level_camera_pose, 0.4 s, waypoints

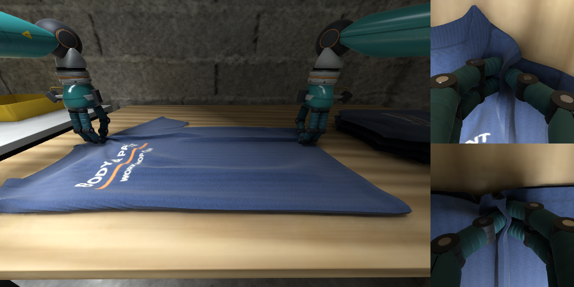R 260 183 384, -1 100 0, 1 0 -100, 0, tips 0 -5 145, 12 10 146, -12 11 147. L -340 182 382, 0 100 0, 0 0 100, 0, tips 0 11 146, 12 -7 147, -12 -7 147. Base. Head 0 28. Camera 201, 0 47 88, 100 0 0
R565546346499600500501500400000t500500500i500500500m500500500 L415546345500600500500500600000t500500500i500500500m500500500 B500500500 E500500

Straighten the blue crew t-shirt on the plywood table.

R565545346500600500501500400000t500524485i500482492m500481491 L415546345500600499500501600000t500474485i500520490m500520490 E502500
